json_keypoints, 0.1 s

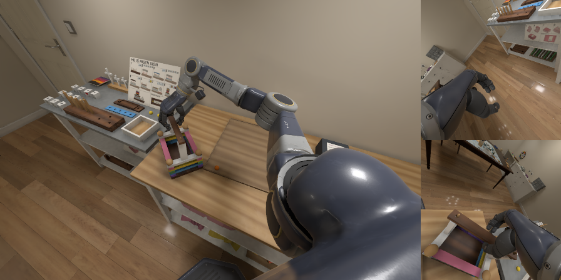R 599 -204 228, 4 1 -100, 18 98 2, 32, tips 15 23 124, 24 71 126, 7 71 125, -10 40 65, -22 39 57. L 386 410 251, 0 0 -100, -99 -17 0, 32, tips 15 -23 124, 23 -70 125, 7 -70 125, -10 -40 66, -22 -39 59. Base. Head -34 46. Camera 100 -45 656, 57 -39 -72, -56 -83 0
{"right": {"points": [594.5, -206.2, 347.6, 594.4, -230.1, 227.2, 603.8, -178.9, 228.3], "thumb": [15.3, 23.5, 124.3], "index": [23.9, 70.6, 125.7], "middle": [6.7, 70.6, 125.1], "ring": [-10.1, 40.0, 65.1], "little": [-21.7, 39.0, 57.4]}, "left": {"points": [385.7, 410.2, 370.5, 360.4, 405.7, 250.5, 411.3, 414.6, 250.5], "thumb": [15.1, -23.5, 124.5], "index": [23.3, -69.8, 125.0], "middle": [6.5, -70.4, 125.1], "ring": [-9.8, -40.1, 65.8], "little": [-21.7, -39.1, 59.2]}, "base": [0.0, 0.0, 0.000], "head": [-0.600, 0.804]}

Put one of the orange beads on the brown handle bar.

{"right": {"points": [593.4, -207.7, 362.0, 592.9, -231.8, 241.6, 602.8, -180.4, 242.6], "thumb": [15.2, 23.7, 124.3], "index": [23.8, 70.6, 125.7], "middle": [6.7, 71.0, 125.1], "ring": [-10.2, 40.1, 65.4], "little": [-20.7, 39.1, 58.2]}, "left": {"points": [385.7, 410.3, 370.6, 360.1, 405.7, 250.6, 411.5, 414.7, 250.7], "thumb": [15.2, -23.2, 124.3], "index": [23.3, -69.9, 125.0], "middle": [6.5, -70.7, 125.2], "ring": [-9.9, -40.1, 65.8], "little": [-21.0, -38.9, 58.4]}}
